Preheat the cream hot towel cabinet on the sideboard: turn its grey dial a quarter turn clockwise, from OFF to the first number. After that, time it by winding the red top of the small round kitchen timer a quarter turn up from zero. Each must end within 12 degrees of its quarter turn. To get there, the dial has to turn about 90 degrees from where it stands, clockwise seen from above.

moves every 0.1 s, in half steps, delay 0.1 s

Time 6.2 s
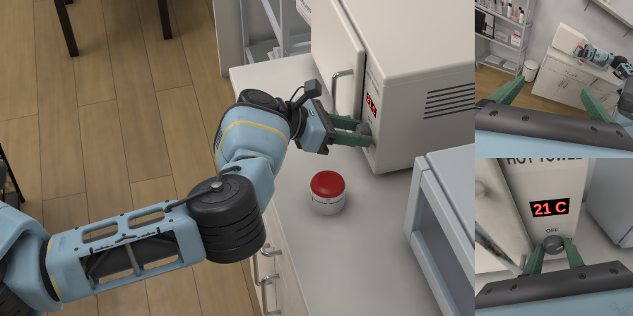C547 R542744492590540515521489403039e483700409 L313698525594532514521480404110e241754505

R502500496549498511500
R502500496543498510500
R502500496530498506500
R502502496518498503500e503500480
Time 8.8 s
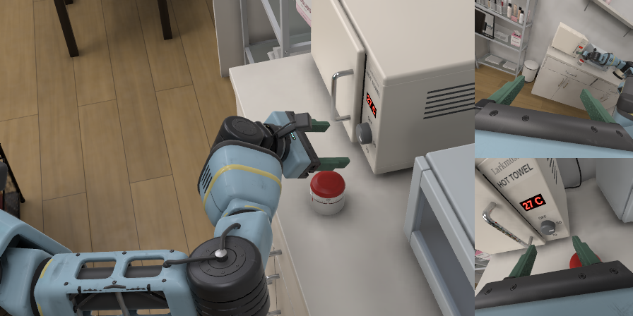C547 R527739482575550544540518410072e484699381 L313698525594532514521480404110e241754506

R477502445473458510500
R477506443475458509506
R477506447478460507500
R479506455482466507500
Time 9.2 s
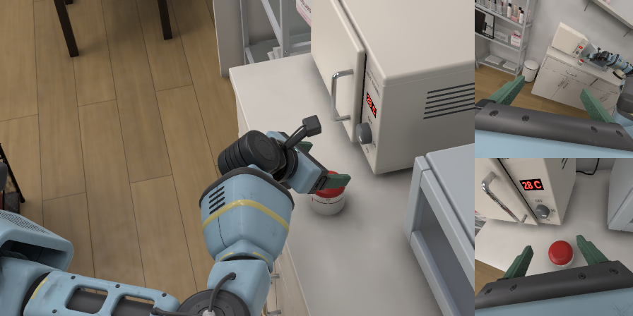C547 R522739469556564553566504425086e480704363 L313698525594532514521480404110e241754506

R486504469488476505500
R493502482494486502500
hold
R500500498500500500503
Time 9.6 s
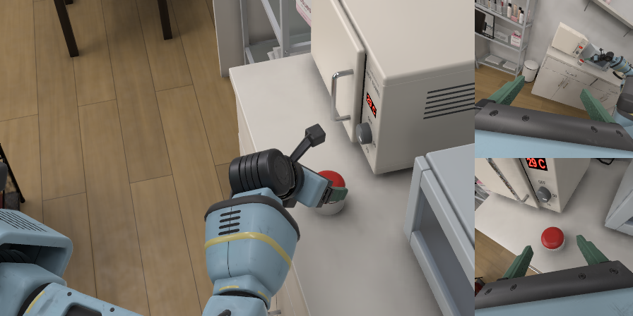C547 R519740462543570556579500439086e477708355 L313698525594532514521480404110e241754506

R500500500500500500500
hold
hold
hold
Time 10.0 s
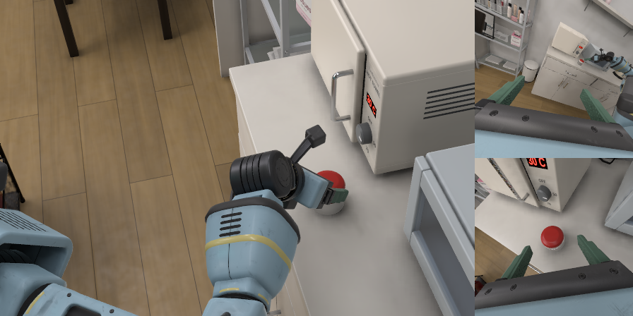C547 R519740461543571556579500439089e477709355 L313698525594532514521480404110e241754506

R504508508
R509518518500500500496
R514530529
R518538535500500500497
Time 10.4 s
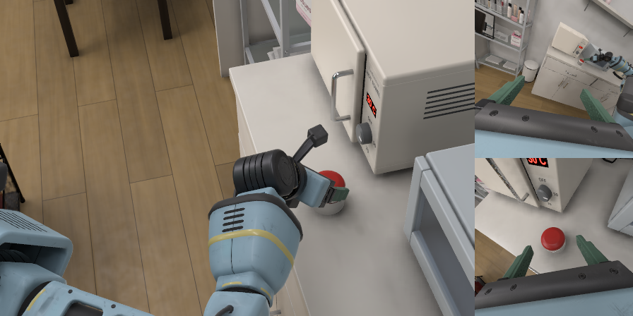C547 R520743464543571556579500439085e478707357 L313698525594532514521480404110e241754506

R518534531
R515530525500500500496
R511518515
R506510508
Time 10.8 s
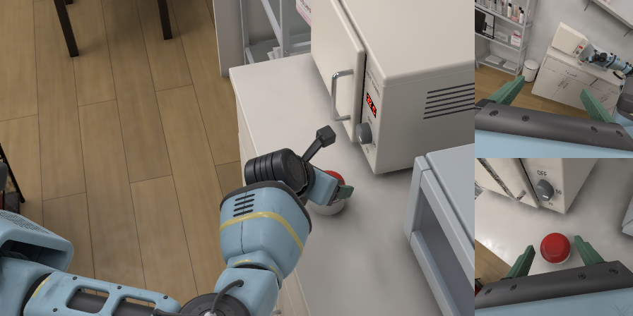C547 R524750471543571556579500439078e481704364 L313698525594532514521480404110e241754506

R504504504
hold
hold
R500500498500500500460
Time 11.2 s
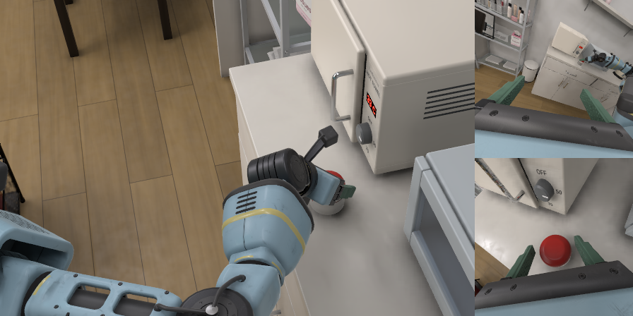C547 R525751472543571556579500439078e481703366 L313698525594532514521480404110e241754506

hold
R500500500
hold
hold
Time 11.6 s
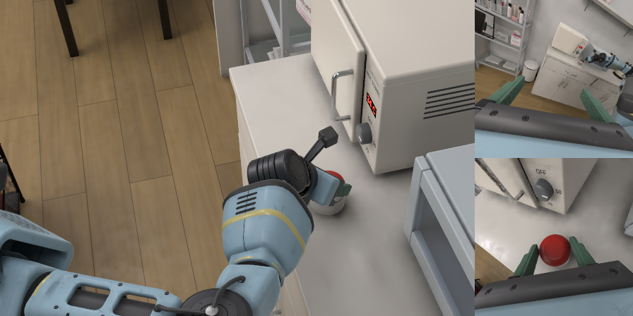C547 R525751471543571556579500439060e481703366 L313698525594532514521480404110e241754506

hold
R498512500
R498522500
R498530500498500500500
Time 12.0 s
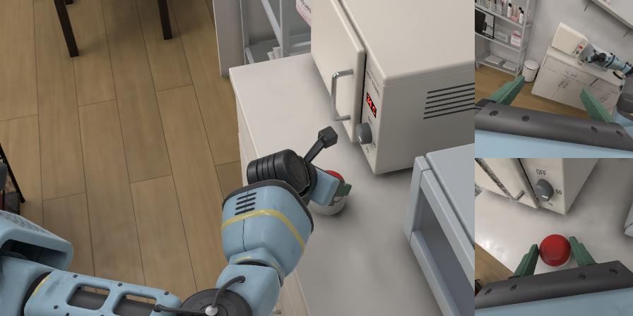C547 R525751471543570557579500439060e481703366 L313698524594532514521480404110e241754506

R498534500e504510506
R500536500496504502500
R500536500494510504500
R500536500494516504500
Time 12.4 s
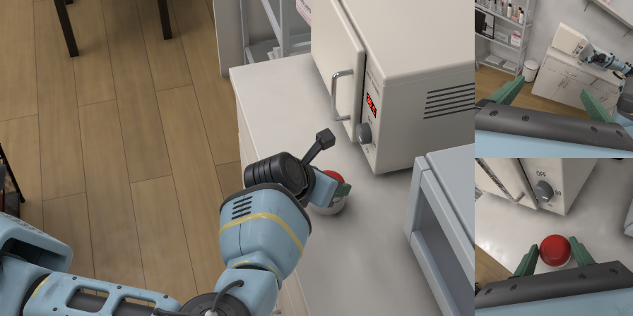C547 R525751471546568557578500438060e481705365 L313698524594532514521480404110e241754506

R500536500494524504500
R500536498494530504500
R500536498494534504500
R502536498496536504500
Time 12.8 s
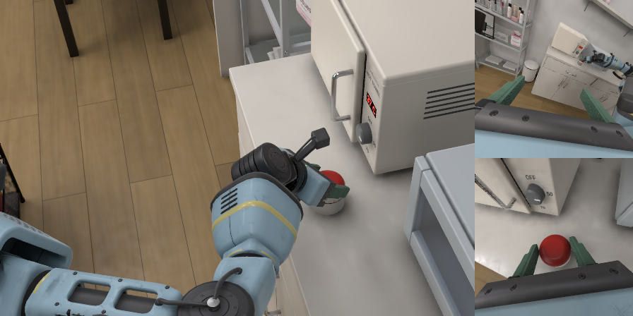C547 R525751471555568547565500424060e482703368 L313698524594532514521480404110e241754506

R502534498496536506500
R502534498496534506500
R502534498496534506500
R502534498496536506500
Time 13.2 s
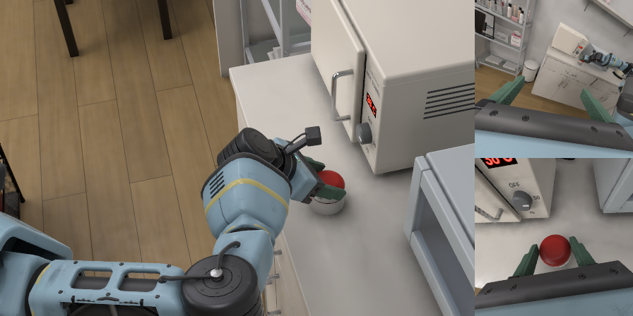C547 R525751471566568532543500410060e484700376 L313698524594532514521480404110e241754506

R502534498496536506500
R502534498498536506500
R502534498498536506500e505504548
R500534498498536506500e503504550
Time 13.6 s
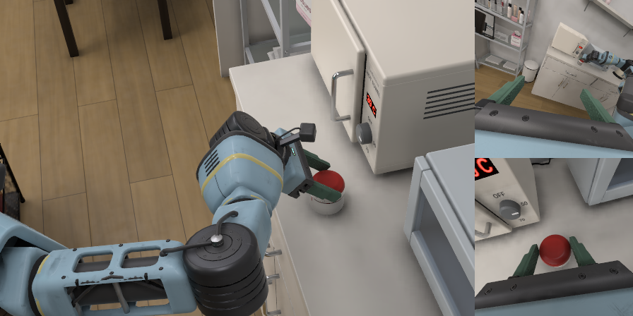C547 R525751470572569513517500401060e484697386 L313698524594532514521480404110e241754506

R500534498498534506500
R500534498498534506500
R500534498498534506500
R500534498500534506500
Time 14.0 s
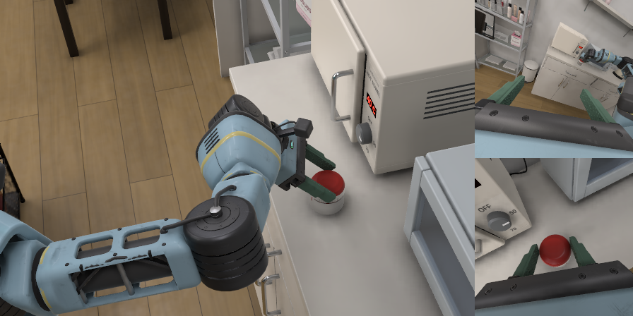C547 R525751470572569494491501400060e484696397 L313698524594532514521480404110e241754505

R500534498500536506500
R500534498500536506500
R500534498500534506500
R500534498500534506500
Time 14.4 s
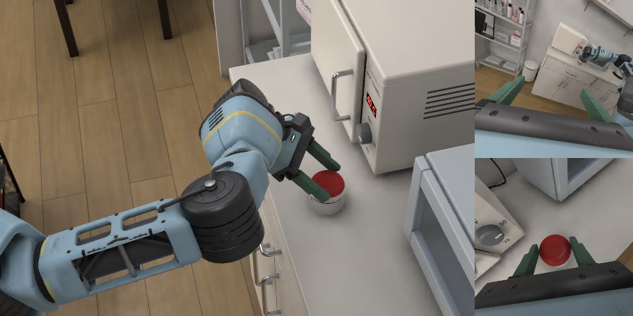C547 R525751469568569475465501406060e483695407 L313698524594532514521480404110e241754505

R500534498500534506500e494522540
R500534498502532506500
R500534500502526506500
R500534500502518506500
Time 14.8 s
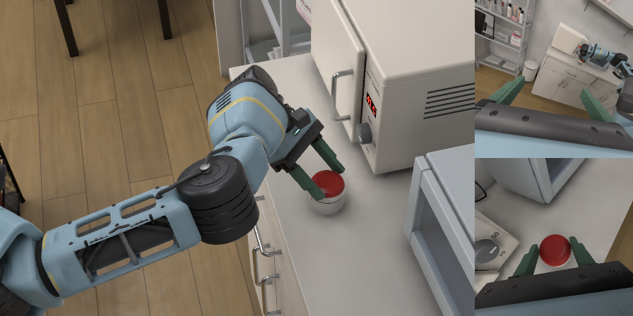C547 R524752469560569459443501418060e481697416 L313698524594532514521480404110e241754506

R502534500502512506500
hold
hold
R502518500
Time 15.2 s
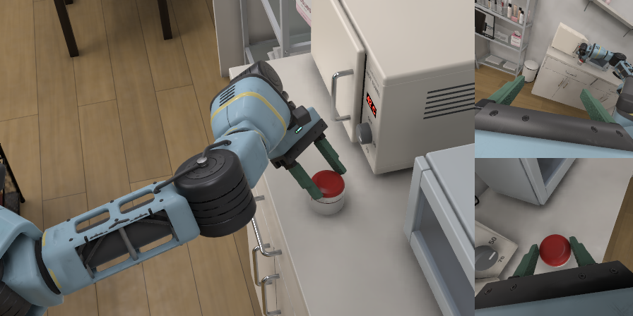C547 R524752469557569455437501422060e480697419 L312698524594532514521480404110e241754506

R502506502502500506523
R502504500
hold
R498498498
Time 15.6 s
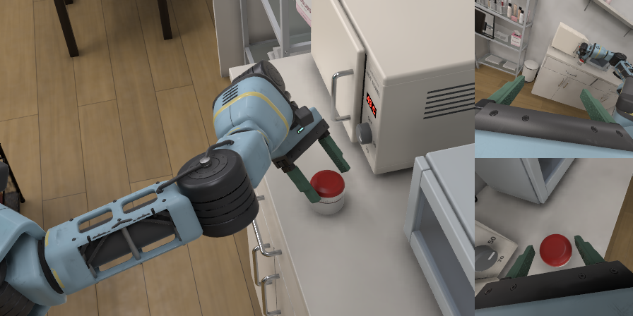C547 R525752469555570455437500422083e480697419 L313698525594532514521480404110e241754506

R498498500
R496496504
R492488508
R481474517
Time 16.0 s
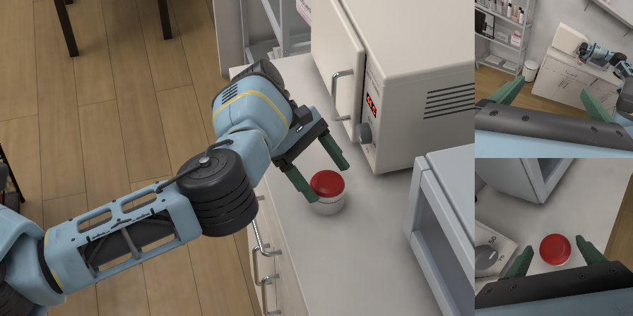C547 R524751469555571455437500422083e480696419 L313698525594532514521480404110e241754506

R471462524500500500503
R462450532e487480525
R456444537e486482529
R456444539
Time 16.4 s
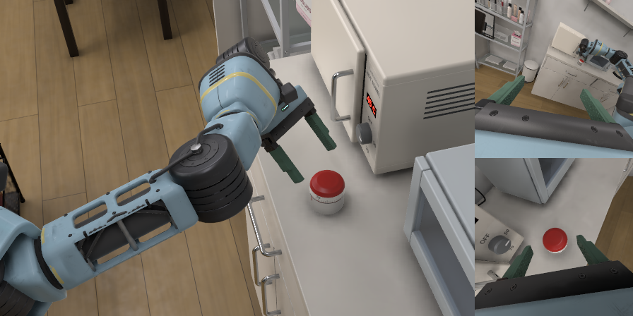C547 R517742475555571456437500422086e478693422 L313698525594532514521480404110e241754506

R462452532
R473466522
R485478513
R492490506
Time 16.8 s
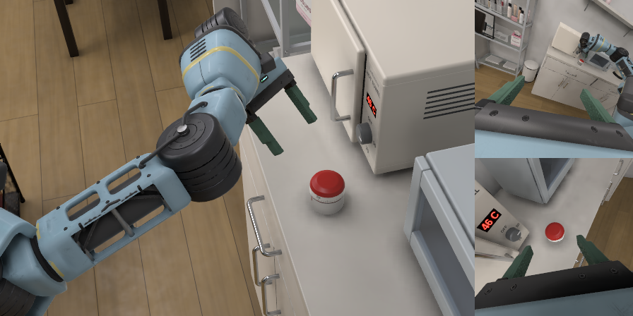C547 R509732481555571456437500422086e475688428 L313698525594532514521480404110e241754505

hold
hold
hold
hold
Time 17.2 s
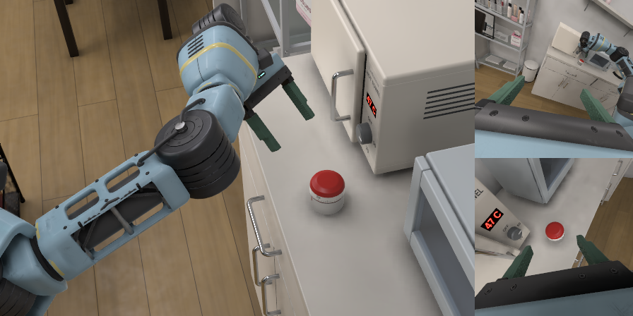C547 R509731482555571456437500422086e474687429 L313698525594532514521480404110e241754505

hold
R502502500
hold
hold
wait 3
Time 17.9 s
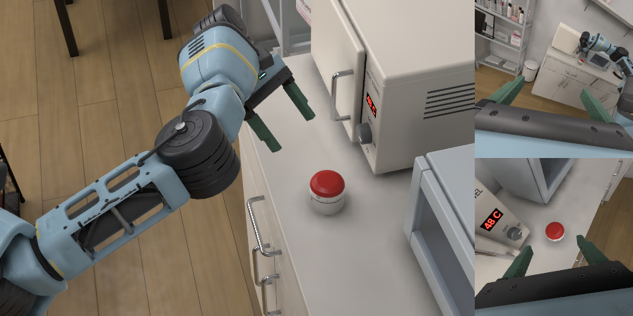C547 R509732482555571455437500422086e474687429 L313698525594532514521480404110e241754505

hold
hold
hold
hold
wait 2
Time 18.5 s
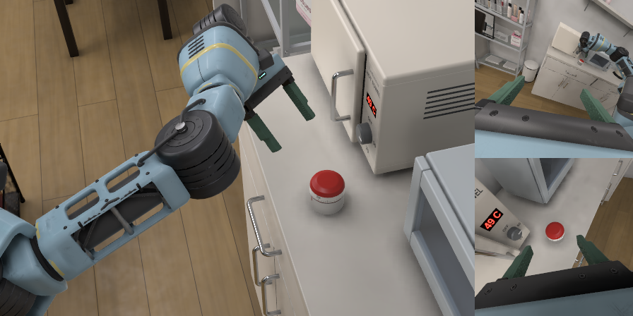C547 R509732482555571455437500422086e474687429 L313698525594532514521480404110e241754505

hold
hold
hold
hold
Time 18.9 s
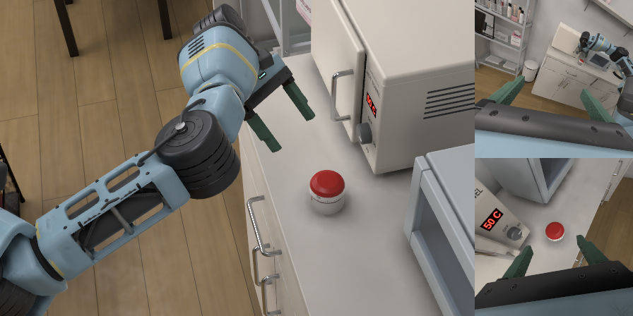C547 R509732482555571455437500422086e474687429 L313698525594532514521480404110e241754505

done
